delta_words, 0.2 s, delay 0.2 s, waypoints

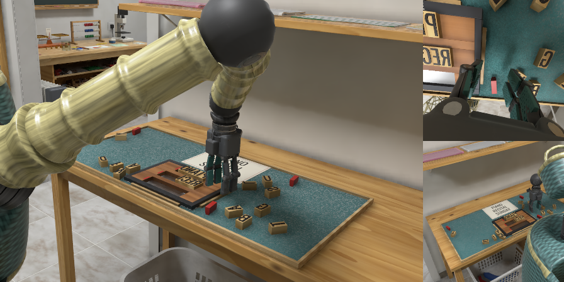R 47 523 1131, 0 100 0, 64 0 -77, 52. Camera 601, 1 34 94, 100 -4 0

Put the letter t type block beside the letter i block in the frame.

R right 49 near 50 cw 37
